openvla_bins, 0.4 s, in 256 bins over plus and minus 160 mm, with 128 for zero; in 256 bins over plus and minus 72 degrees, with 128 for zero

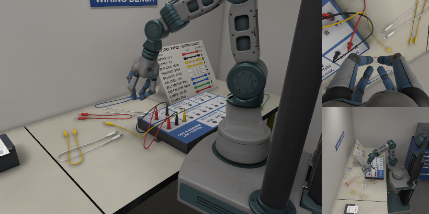R -90 -53 968, -30 80 51, -78 -52 35, 23, tips 0 -21 158, 21 0 157, 0 21 157, -21 0 158. Base. Camera 1317, 0 -91 -41

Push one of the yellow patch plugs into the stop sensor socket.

80 136 140 148 93 115 37 128 128 128 128 128 128 128 128 128 128 128 128 128 128 128
